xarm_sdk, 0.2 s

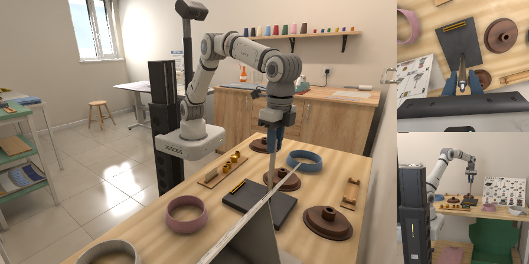R 604 -301 221, -1 0 -100, 28 96 0, 24. Base. Camera 774 -897 500, -56 74 -36, 80 59 -3
arm.set_servo_cartesian([604.1, -301.3, 221.4, 180.0, -0.4, 163.8])
arm.set_gripper_position(184)
base.move(0.0, 0.0, 0.0)

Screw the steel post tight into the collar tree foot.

arm.set_servo_cartesian([604.2, -301.4, 222.1, 180.0, -0.4, 163.9])
arm.set_gripper_position(240)
base.move(0.2, 0.0, 0.0)
